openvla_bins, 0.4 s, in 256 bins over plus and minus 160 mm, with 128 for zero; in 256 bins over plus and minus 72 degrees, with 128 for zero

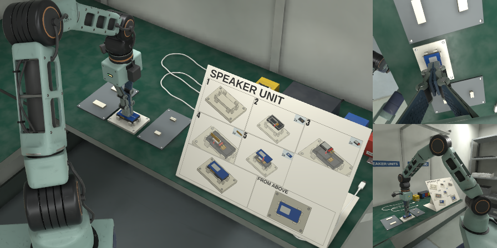R -165 -41 1733, 2 73 68, 59 -56 58, 0. Base. Camera 1179, -2 -74 -67

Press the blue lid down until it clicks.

128 108 110 128 128 128 74 128 128 128
